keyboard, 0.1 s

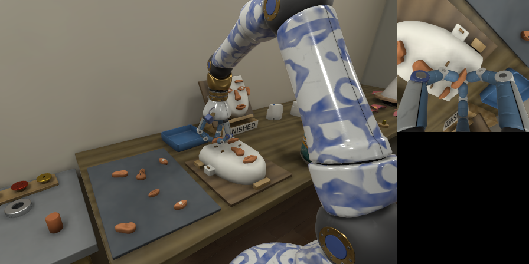R 63 352 682, -1 100 1, -64 -1 77, 15, tips 0 -17 132, 13 8 132, -13 8 132. Base. Camera 431, 1 42 91, 100 -1 0

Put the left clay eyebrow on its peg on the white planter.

> x3 thumb 0 -1 0 middle 0 0 1
